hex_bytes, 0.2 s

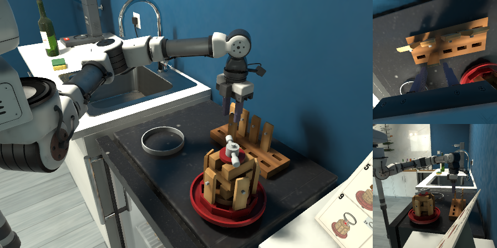R 139 443 747, 0 100 0, 57 0 -82, 40. Base. Camera 568, 0 54 84, 100 0 0

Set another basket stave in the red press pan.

7FB807871800800800A34800800800
